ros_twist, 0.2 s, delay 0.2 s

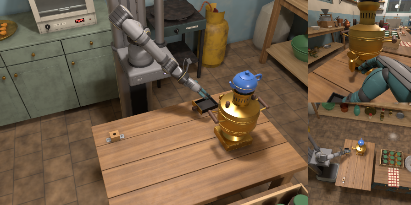R 425 212 940, -5 67 -74, 100 7 0, 69, tips 13 -1 105, 18 81 106, 4 80 106. Base. Camera 1352 -336 1867, -70 22 -68, 33 94 -4

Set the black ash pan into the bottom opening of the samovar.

twist: {linear: {x: -0.031, y: 0.026, z: -0.089}, angular: {x: 0.06, y: -0.02, z: 0.09}}
gripper: {position: 0.081}
thumb: {thumb_x: 0.000, thumb_y: 0.000, thumb_z: 0.000}
index: {index_x: 0.000, index_y: 0.000, index_z: 0.000}
middle: {middle_x: 0.000, middle_y: 0.000, middle_z: 0.000}
cmd_vel: {linear: {x: 0.000, y: 0.000}, angular: {z: 0.00}}
